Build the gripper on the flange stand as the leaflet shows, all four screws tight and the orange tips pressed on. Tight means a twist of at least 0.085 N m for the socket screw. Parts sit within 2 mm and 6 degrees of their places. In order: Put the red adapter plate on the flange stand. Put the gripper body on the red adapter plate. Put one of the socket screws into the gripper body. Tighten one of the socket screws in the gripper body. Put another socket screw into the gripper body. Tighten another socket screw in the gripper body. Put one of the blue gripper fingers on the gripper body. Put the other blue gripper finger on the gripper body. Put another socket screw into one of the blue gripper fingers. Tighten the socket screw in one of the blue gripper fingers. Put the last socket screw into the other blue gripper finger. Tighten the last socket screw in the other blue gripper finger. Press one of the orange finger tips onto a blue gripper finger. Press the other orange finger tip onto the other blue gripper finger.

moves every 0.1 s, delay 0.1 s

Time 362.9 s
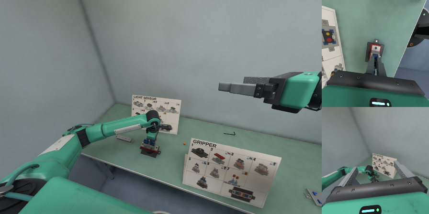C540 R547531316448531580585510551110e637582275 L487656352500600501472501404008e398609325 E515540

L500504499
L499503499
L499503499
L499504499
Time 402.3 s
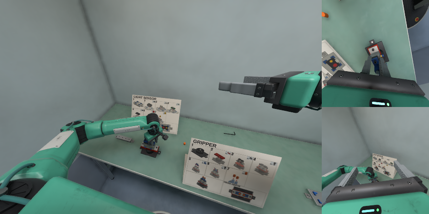C540 R547530316448531580585510551110e637581275 L486661352500600501429501430017e397604327 E515540

L501499502501442499500
L500500502501442499500
L499499503501446500500
L500499501500466500500
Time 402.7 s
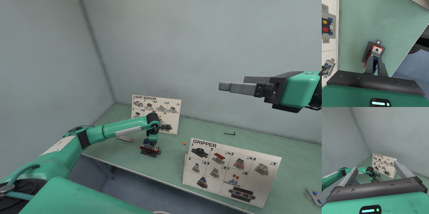C540 R547530316448531580585510551110e637581275 L486661353500600501504501400014e398611323 E515540

L500499500500487500500
hold
hold
L500499497500523500486
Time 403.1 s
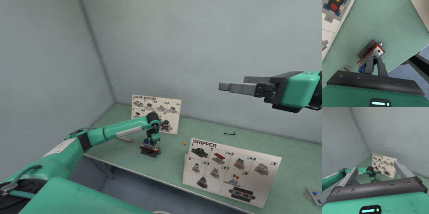C540 R547530316448531580585510551110e637581275 L486661354500600501534501406014e399613322 E515540

L500499496500547500500
L499499496500557500500
L498499496500558500500
L498499496500558501500
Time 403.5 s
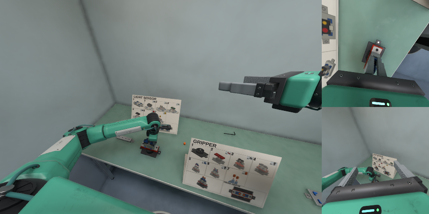C540 R547530316448531580585510551110e637581275 L487661353500600501481501402009e398609325 E515540

L497499497500554501500
L498499498500534500500
L499499499500513500500
hold
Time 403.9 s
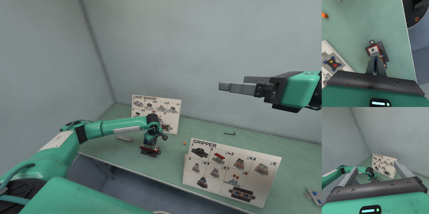C540 R547530316448531580585510551110e637581275 L486661351500600502422501438009e396603327 E515540

hold
L500499500500477500514
L501499502500453500505e505515493
L501499502501443500500
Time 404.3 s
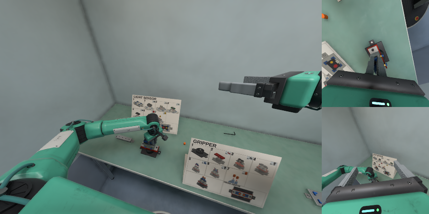C540 R547530316448531580585510551110e637581275 L486661352500600501428501430012e396603327 E515540

L501500502501443500500
L501499501501443499500
L500499502501446499500
L500499501500465500500
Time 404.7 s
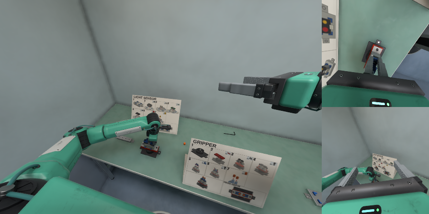C540 R547531316448531580585510551110e637582275 L486661353500600501503501400014e398611323 E515540

L499500500500487500500
hold
hold
L500499497500523500486
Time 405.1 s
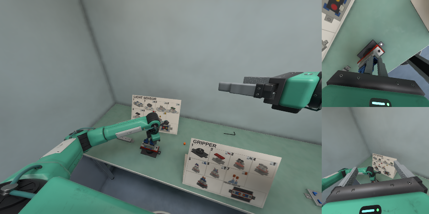C540 R547531316448531580585510551110e637582275 L486662354500600501534501406014e399613322 E515540

L500499496500546501500
L500498496500557501500
L499498496500558500500
L498498496499558500500
